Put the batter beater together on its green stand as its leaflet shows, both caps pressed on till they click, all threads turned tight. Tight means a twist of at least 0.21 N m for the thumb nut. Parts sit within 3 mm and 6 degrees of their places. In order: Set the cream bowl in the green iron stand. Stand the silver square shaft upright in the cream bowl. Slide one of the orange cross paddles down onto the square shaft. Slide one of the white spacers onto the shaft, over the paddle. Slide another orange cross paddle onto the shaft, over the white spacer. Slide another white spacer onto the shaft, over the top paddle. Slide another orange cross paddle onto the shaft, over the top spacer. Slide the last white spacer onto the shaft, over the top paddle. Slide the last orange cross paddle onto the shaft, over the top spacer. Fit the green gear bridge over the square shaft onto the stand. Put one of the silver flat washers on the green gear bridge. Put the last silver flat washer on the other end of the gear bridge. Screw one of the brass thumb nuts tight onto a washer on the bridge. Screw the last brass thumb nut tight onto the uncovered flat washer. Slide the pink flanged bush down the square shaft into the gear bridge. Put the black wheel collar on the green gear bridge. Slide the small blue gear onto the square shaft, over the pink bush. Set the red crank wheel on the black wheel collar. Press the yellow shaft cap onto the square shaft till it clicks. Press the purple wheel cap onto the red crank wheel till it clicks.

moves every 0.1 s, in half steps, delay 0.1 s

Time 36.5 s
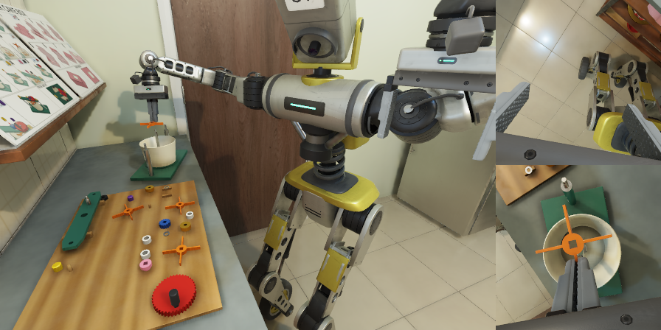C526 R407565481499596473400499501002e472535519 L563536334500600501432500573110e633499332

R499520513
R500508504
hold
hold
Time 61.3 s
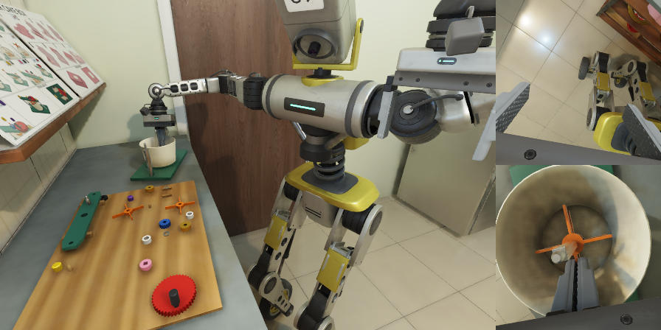C526 R407594484499596474400500502002e476537520 L563536334500600500432500573110e633499332

R500502500
hold
hold
R500502500502500499513
hold
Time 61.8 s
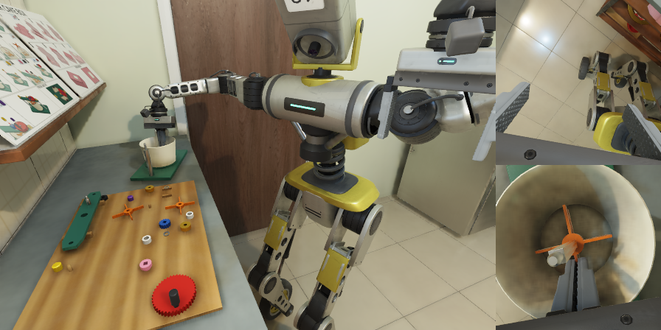C526 R407594484499597474400500502013e476536520 L563536334500600500432500573110e633499332

hold
hold
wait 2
R500474500
R501448502
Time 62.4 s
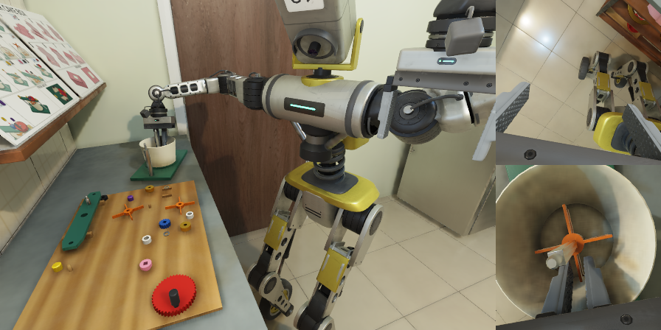C526 R407593484500597474400500502015e475536520 L563536334500600500432500573110e633499332

R508434503498498501500
R519438504498496501500e513502505
R538450501500494500500e526508510
R555466491499490498500e536510512
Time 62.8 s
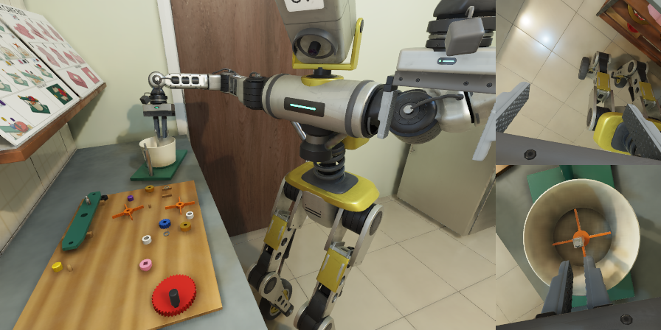C526 R411580484500596474400500499015e479536521 L563536334500600500432500573110e633499332

R566482466497486499500
R567496439496486500516
R558506415497484499500
R548512402497482499500e485502496
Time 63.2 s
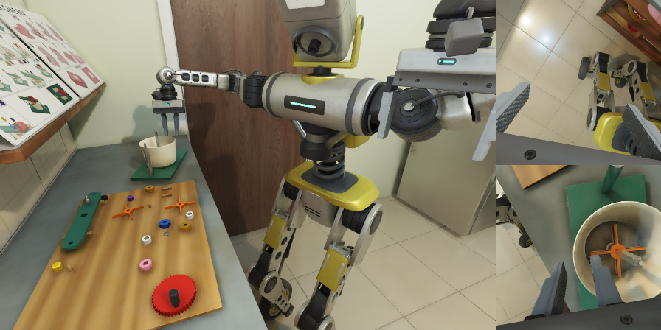C526 R424578472502596472401499489031e485537523 L563536334500600500432500573110e633498331

R541516394497482497500e467504490
R536518394495482498500
R533518391496482500500
R531522392497484499500
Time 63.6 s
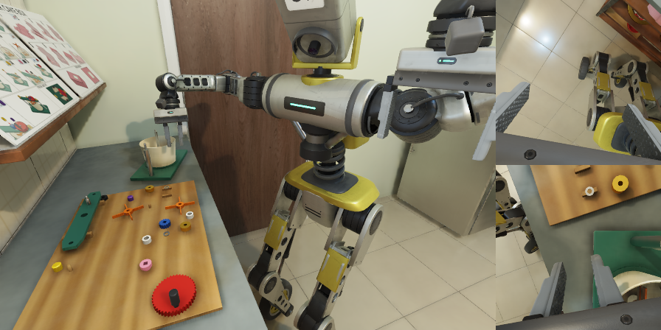C526 R433582450507595471403500476031e476537520 L563536334500600500432500573110e633499332

R531524392497484499500
R532524394495482498500
R532526394495482498500
R532528396497482499500
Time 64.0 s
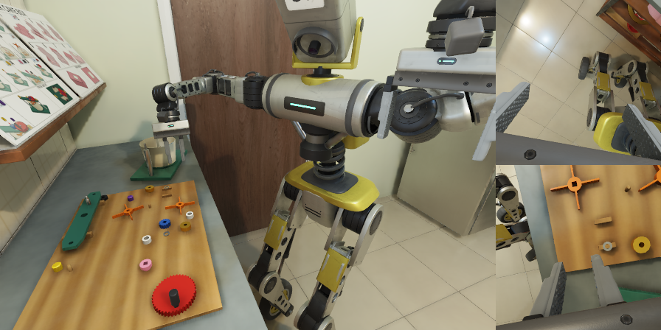C526 R439587427512595470407500463031e459535510 L563536334500600500432500573110e633499332

R532528396497482499500
R535530397496484500500
R537534400496484500500
R537538407497484499500e440506411
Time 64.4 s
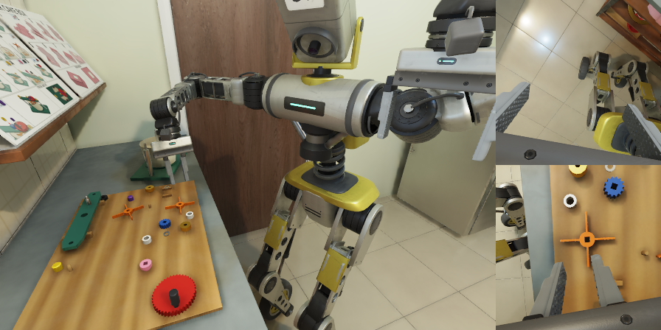C526 R447594404517594470412500452031e443536493 L563536334500600500432500573110e633499332

R531538427497488499500e458506425
R523534448497494499500e474508446
R513520475e488506473
hold
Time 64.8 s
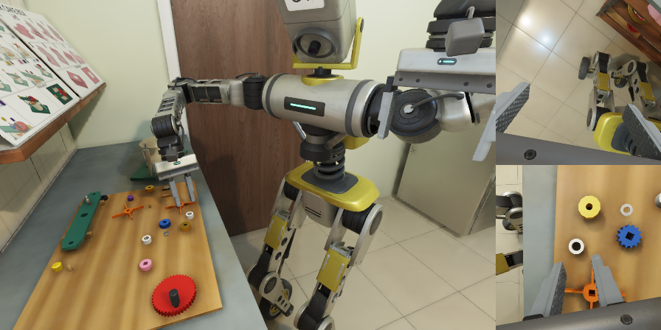C526 R452601393519593470415501447031e436538480 L563536334500600500432500573110e633499332

R498500501
hold
hold
hold
R507512490500498500500
